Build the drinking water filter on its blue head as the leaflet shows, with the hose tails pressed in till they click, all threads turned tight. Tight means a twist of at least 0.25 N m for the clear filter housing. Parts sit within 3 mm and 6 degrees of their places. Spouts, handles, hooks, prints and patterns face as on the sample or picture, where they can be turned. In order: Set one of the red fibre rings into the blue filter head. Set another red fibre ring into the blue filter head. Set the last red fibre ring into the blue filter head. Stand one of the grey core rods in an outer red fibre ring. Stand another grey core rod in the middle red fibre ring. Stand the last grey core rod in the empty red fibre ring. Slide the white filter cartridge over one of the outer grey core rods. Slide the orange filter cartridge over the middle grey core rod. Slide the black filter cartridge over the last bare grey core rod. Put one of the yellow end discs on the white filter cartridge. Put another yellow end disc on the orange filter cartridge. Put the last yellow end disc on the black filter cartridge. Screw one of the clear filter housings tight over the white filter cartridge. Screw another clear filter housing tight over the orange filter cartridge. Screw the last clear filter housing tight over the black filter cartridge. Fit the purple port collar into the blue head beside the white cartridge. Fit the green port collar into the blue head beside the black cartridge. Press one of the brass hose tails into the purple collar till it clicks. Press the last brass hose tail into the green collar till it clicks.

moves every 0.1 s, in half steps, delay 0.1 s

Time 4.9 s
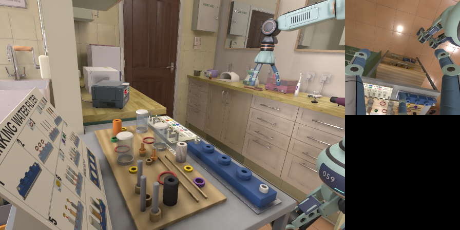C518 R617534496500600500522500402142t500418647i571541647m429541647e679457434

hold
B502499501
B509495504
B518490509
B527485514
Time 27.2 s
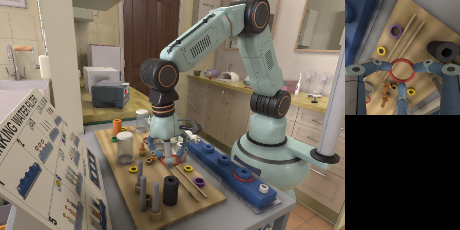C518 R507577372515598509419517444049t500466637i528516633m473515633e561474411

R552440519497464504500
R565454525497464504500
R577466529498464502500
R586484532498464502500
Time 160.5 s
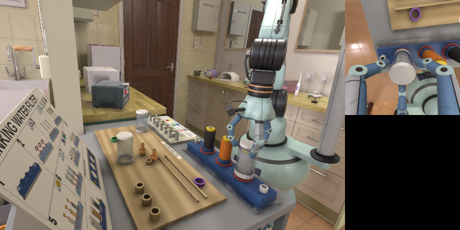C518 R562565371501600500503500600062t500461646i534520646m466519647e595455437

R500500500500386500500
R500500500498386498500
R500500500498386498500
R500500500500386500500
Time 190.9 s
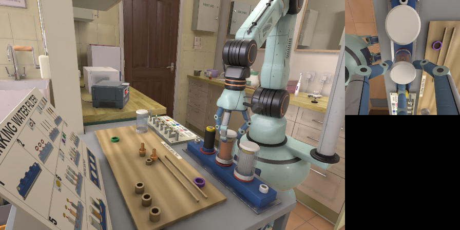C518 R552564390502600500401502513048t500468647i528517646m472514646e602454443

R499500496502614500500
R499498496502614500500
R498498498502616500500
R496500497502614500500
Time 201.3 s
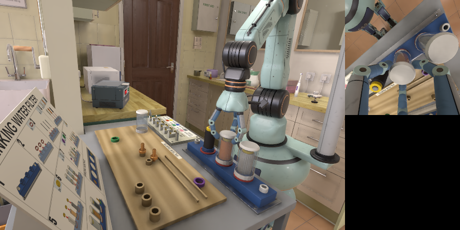C518 R552565390502600500431501427048t500468646i528515646m472516646e601454443

R500500498502598500500
R500500498502600500500
R500500498502598500500
R500500498502600500500
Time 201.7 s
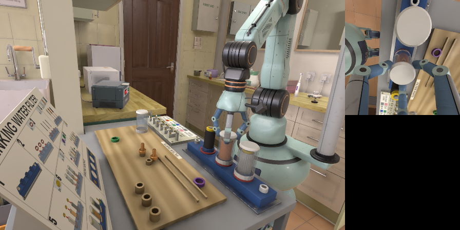C518 R552565390502600500400502492048t500468646i527516646m472516646e601454443

R500500498502600500500
R500500498502596500500
R500500498502578498500m529482485
R500498498502560498500
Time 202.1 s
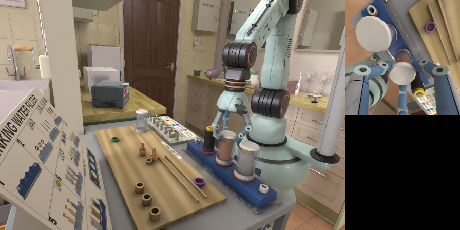C518 R552565390501600500421501561048t500468646i527516646m472517646e601454443

R500498498502552500500
R500500498502550500500
R500500498500552498500
R500500498500552498500i471485485m527479484
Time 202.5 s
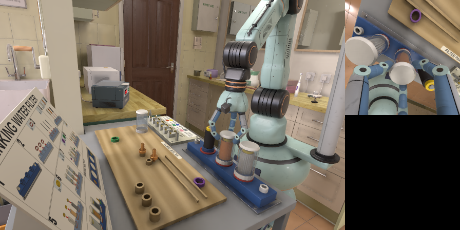C518 R552566390501600500452501588048t500468646i528515646m473518646e601454443

R498500498502552500500
R498500498502550500500i468488485m522476485
R498500500500492500500t500523491i466490486m520474486
Ri464492485m518471486
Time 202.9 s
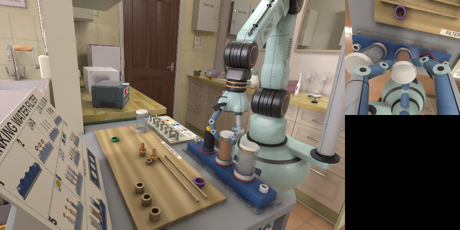C518 R552566390501600500487500599048t500469646i532511646m478522646e601454443

hold
Ri468489485m523474484
hold
Rt500518494i477490491m521482489
Rt500506499i491497498m506492498
Rt500499500i501501500m499500500
Rt500497500i502502500m497501500
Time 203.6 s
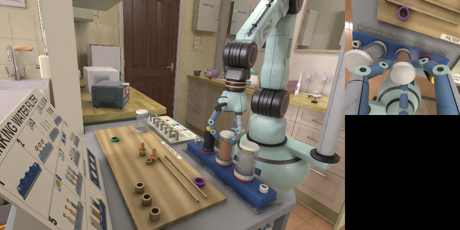C518 R552565390501600500474500597050t500467647i530514646m474520647e602454443

Rt500495500i503503500m495502500
Rt500494500i504505500m492501500
Ri504505500m494500500
Rt500498500i502503501
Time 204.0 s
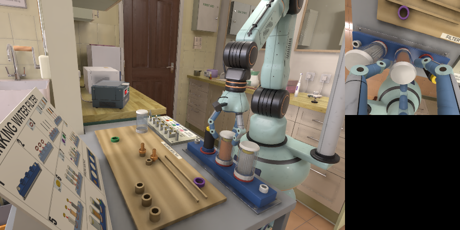C518 R552566390501600500475500597061t500461647i534518646m468521647e601454443

hold
Rm499499500
Ri499500500
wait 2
R500478500
R500454500500496500500
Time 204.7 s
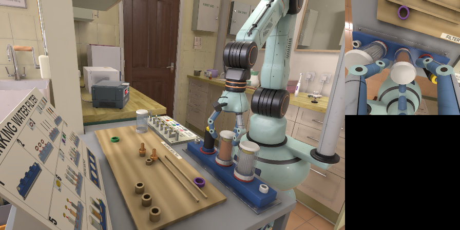C518 R552565390501600500475500597064t500460647i535520647m465520647e601454443

R493436507500472500500
R482428516500448500500t500497500i502501500m497502500
R461438533500434500500
R443458551500430500500i502501500
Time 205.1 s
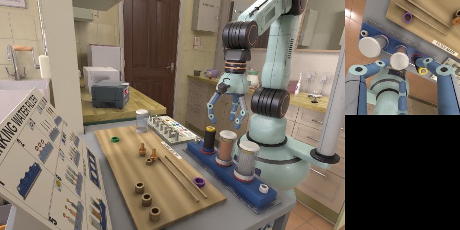C518 R549551393501600500451500587066t500459647i535521647m464520647e607454448

R429478563500432500500
R422492568500434500500
R420498568500436500500
R420502570502436500500
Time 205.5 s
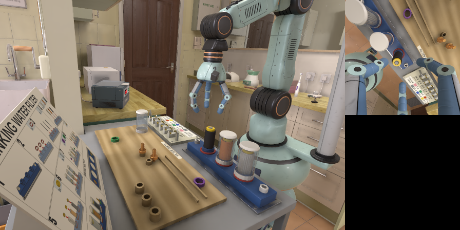C518 R533546407501600500414501552069t500457646i537521647m463522647e608454443

R420502570502434502500
R418502570500434502500
R420502570500436502500
R420502570502438502500
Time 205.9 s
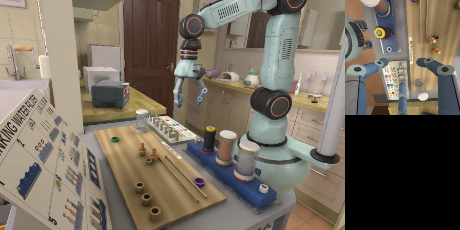C518 R516546422501600499400501505069t500457646i537521647m463522647e598454437

R418504572502444502500
R418506570502450502500
R418508572502448502500
R420512570500444500500
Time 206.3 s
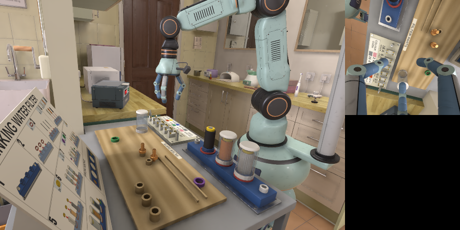C518 R498547438500600500407500464069t500457647i537521647m463522647e584457436

R420518568500438500500
R422524566502432502500
R429532559502426502500
R441538550500426502500
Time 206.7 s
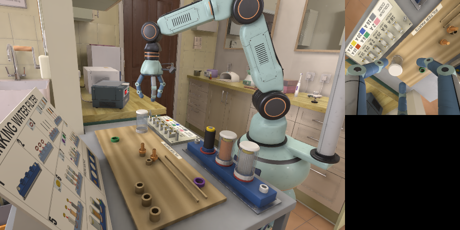C518 R481551453501600500434500425069t500457647i537521647m463522647e566464440

R452544540500424502500
R466548528500426502500
R482544514500440502500
R491534505500456502500
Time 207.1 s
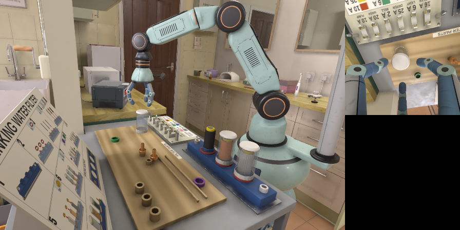C518 R472561461501600499483500401069t500457647i537521647m463522647e555471444

R498518500500476500500
hold
hold
R500500500
R500502500
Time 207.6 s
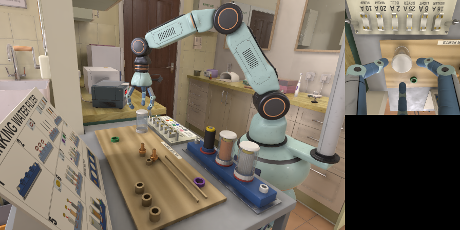C518 R472564461501600499498499400069t500457647i537521647m463522647e552472445

R500512500
R500522502
R500530502
R500534500t500505500i496497500m504497500
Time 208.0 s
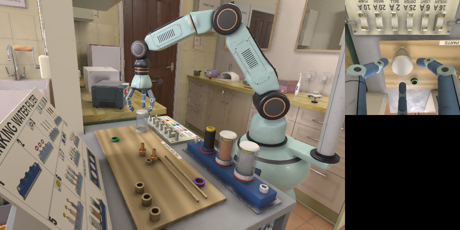C518 R472567461501600499498499400069t500457647i537521647m463522647e552473445

R500528498
R500520500t500505500i496497500m504497500
R500510500t500505500i495498500m505498500
Rt500505500i495498500m505498500
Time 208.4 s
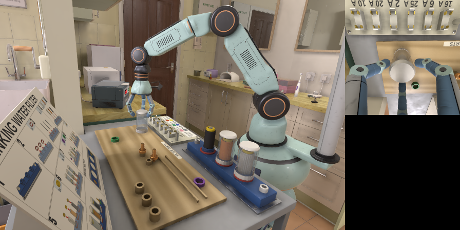C518 R472573461501600499498499400060t500463647i533518647m466519647e550474445

Rt500505500i495498500m505498500
Rt500501500i499499500m505497500
Rt500499500m505497500
Rt500505499i494496498m505497498
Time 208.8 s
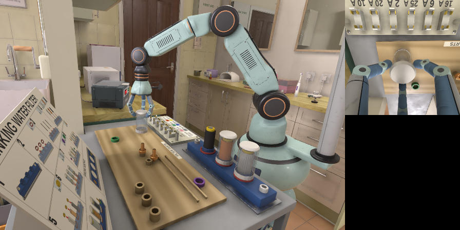C518 R472573461500600499498500400053t500466647i530518647m471517647e550474445

Rt500515495i482489493m515491493
Rt500524491i471484486m525485487
R500496500t500526489i469482484m528483485
R502478500500496500500t500525490
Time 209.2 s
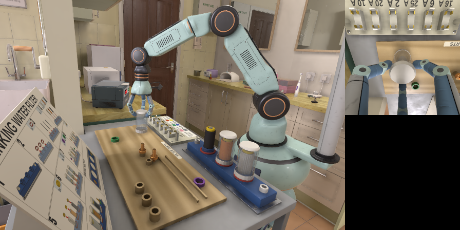C518 R472573461501600499498499400048t500467646i528517646m473516646e550474445

R502456500500488500500i471482485
R507428495500472500500
R516408488500456500500
R529406478500446500500
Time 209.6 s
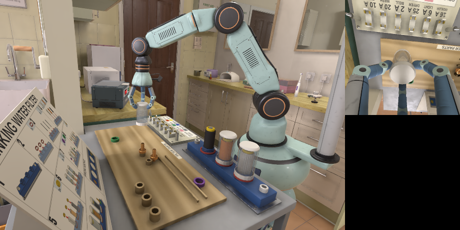C518 R473561461500600500513500401048t500468646i527517646m473516646e553472445

R543412467500440500500
R558426457500440500500
R570438449500442500500
R578454444500446500500
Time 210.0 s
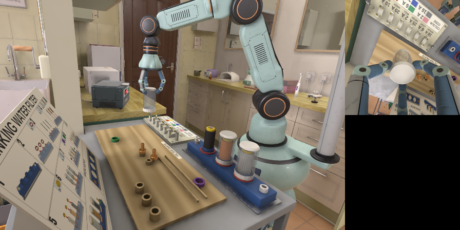C518 R483543453500600500554500416048t500468646i527517646m473516646e566464441

R581468440500450498500
R583480437500454498500
R583490437500458498500
R585496437498464500500
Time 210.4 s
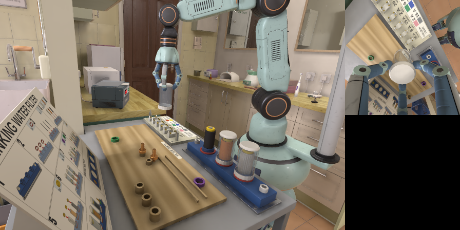C518 R501537439500600501581501442048t500468646i527517646m473516646e585457437

R585500437498470500500
R585502437500472498500
R586504435500472498500
R585506437498468498500i472481485
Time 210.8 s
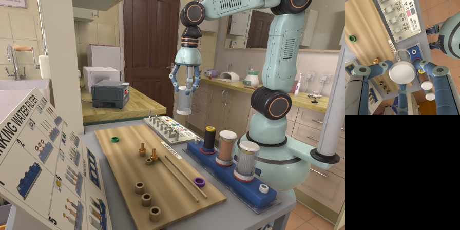C518 R520537425499600501593501463048t500468646i527517646m473516646e603454437

R583508439498464498500
R574510446498460498500
R561514452498456498500
R543518466498456498500
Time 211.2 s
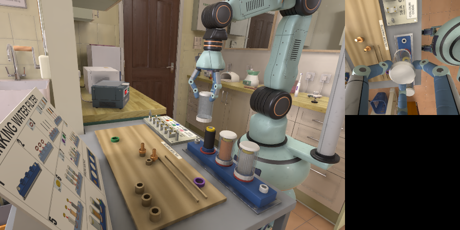C518 R537538413499600501600501491048t500468646i528516646m473516646e615454444

R525518479498460498500
R511510491498476500500
hold
hold
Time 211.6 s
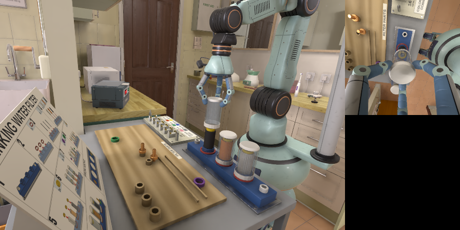C518 R542541409499600500599501515048t500468646i528516646m473516646e617454448

hold
R498510500
R498522500502500498500
R498526500
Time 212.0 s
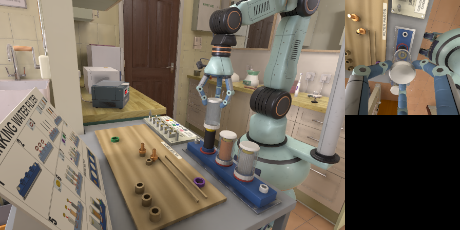C518 R542543409500600500599500514048t500468646i528516646m473516646e617454448

R498526500
R500530500
R502538500
R500550500
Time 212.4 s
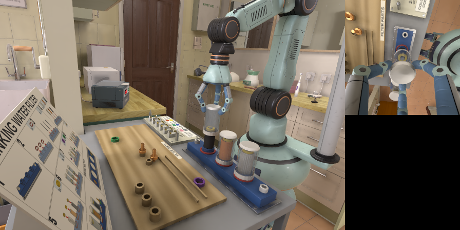C518 R542549409500600501599500514048t500468646i528516646m473516646e614454446

R498556500
R500546500
R502532500
R502516500
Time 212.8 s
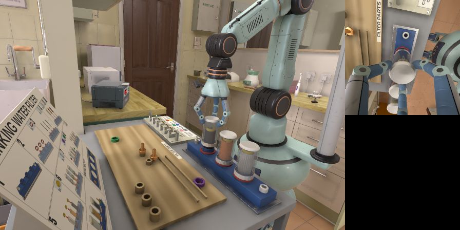C518 R542560409500600501599499514048t500468646i528516646m473516646e609454444

R500504500
hold
hold
R500502500
R500508500
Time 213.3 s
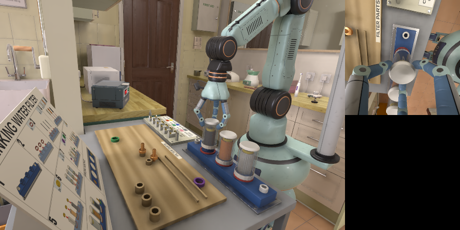C518 R542561409500600501599500514048t500468646i528516646m473516646e608454443

R500510500
R500510500
R500510500
R500500500
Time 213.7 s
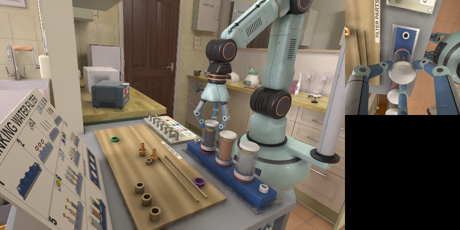C518 R542563409500600501599500514048t500468646i528517646m473516646e607454443

hold
R500500500i472480485m527482485
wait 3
R500500500500548500500
R500500500500594502500
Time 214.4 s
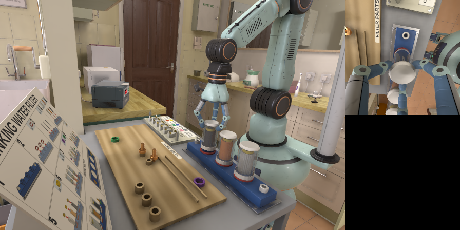C518 R542563409500600501599500514048t500468646i528516646m473516646e607454443

R500500500500612502500
R500500500500612500500
R500500500500612500500
R500500500502614500500
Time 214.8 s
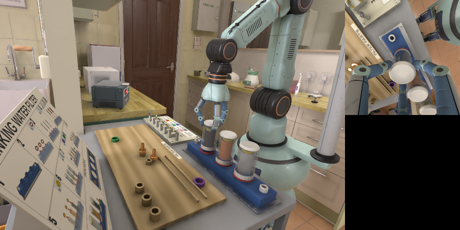C518 R542563409500600501581501442048t500468646i528516646m473516646e607454443

R500500500502612500500
R500500500500612502500
R500500500500614502500
R502500500500614502500
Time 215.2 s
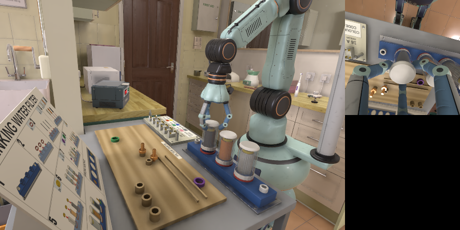C518 R541563409500600501510501400048t500467646i528516646m473516646e607454443

R502500500500614502500
R502500500500614502500
R502500498502612500500
R500500498502614500500i472482485m527481485
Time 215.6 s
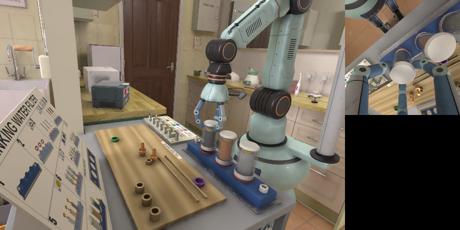C518 R541563409500600501431500427048t500468646i528516646m473516646e607454443

R500500498500614502500
R502500498500612502500
R502500498502614502500
R500500498502612502500i474481486m528482485
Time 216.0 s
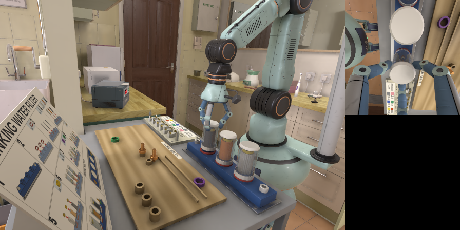C518 R541563409500600501400500504048t500468646i527517646m472515646e607454443

R500500498500614502500
R500500498500614502500
R500500498500612500500
R500500498500612500500
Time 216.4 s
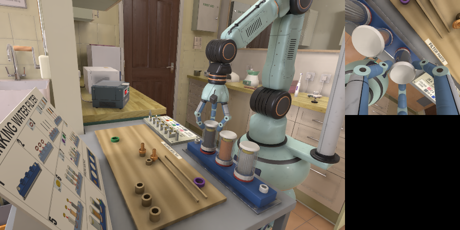C518 R542564409500600501438499578048t500468646i527517646m472515646e607454443

R501500496502614502500
R501500496502612502500
R498500498500612502500
R498500498500608500500t500519493i479484490m521486490
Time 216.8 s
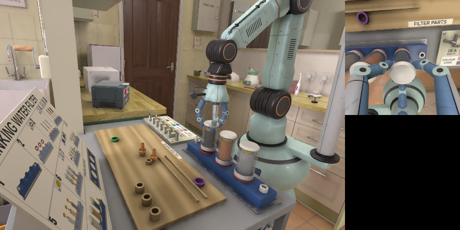C518 R542564409500600501518499598048t500468646i527517646m472516646e607454443

R498500498502582500500t500507498i493495498m508495498
R498500498502550500500t500499500i501501500m499500500
R498500498500524500500t500497500i502502500m497501500
Rt500495500i503502500m496502500
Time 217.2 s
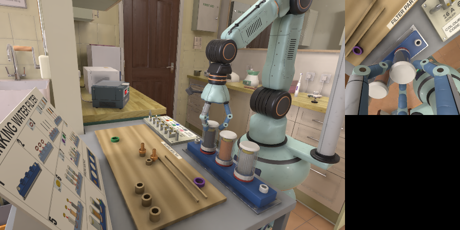C518 R542564409500600501571499570050t500467646i529518647m472517647e607454443

R500502500t500494500i504502500m495502500
Rt500496500i504501500
R500500500500492500500i502500500
R500500500500452500500
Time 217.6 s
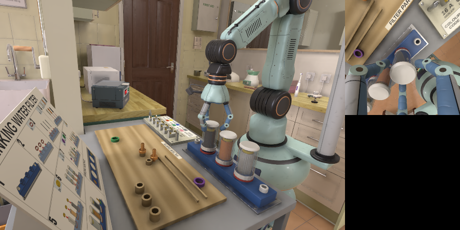C518 R542564409500600501573499568061t500461646i533520647m467519647e607454442

R500500500500408500500
R500500500500390500500
R500500500500388498500
R500500500500386498500
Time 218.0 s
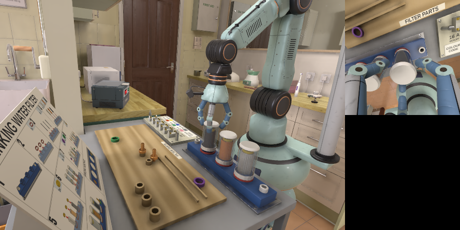C518 R542564409500600501535499594062t500461646i534519647m466520647e607454443

R500500500498386498500
R500500500498386498500
R500500500500388498500
R500500500500386500500
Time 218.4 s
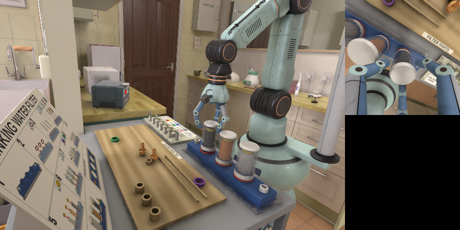C518 R542564409500600501443499582062t500461646i534519647m466520647e607454442

R500500500500386500500
R500500500500386498500
R500500500500384498500
R500500500500386498500
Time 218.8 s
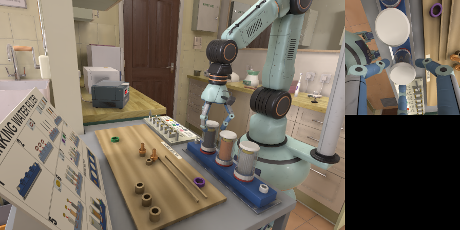C518 R542564409500600501400499509062t500461646i534519647m466520647e607454443

R500500500500386498500
R500500500500386498500
R500500500500386498500
R500500500500384498500
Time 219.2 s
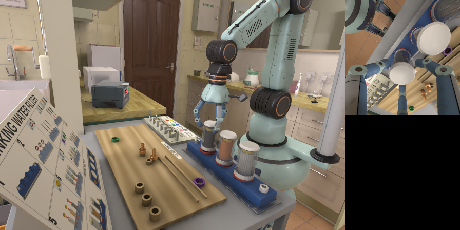C518 R542564409500600501428501431062t500461646i534519647m466520647e607454443

R500500500498384498500
R500500500498386498500
R500500500500384500500
R500500500500386500500
